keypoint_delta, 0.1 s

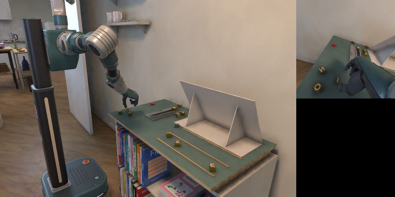R -110 437 1157, -11 96 28, 92 -1 40, 27, tips 15 18 124, 15 76 125, 6 44 74, -10 40 66, -22 39 59. Base. Camera 569, 0 32 95, 100 1 0

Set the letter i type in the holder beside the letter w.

R498509502494499496501500502t500500500m500500500r500500500l500500499 B500500500
